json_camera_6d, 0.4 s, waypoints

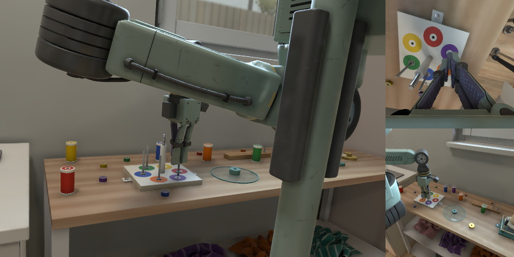R -38 70 756, -8 98 18, 67 19 -71, 3. Base. Camera 280, 9 -98 -18
{"arm": {"position": [-0.038, 0.070, 0.756], "rotation": [0.735, -0.065, 0.675, 0.673, 0.191, -0.715], "gripper": 0.003}, "base": [0.000, 0.000, 0.000]}

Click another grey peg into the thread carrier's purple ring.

{"arm": {"position": [-0.039, 0.081, 0.759], "rotation": [0.735, -0.066, 0.675, 0.673, 0.190, -0.715], "gripper": 0.000}, "base": [0.000, 0.000, 0.000]}
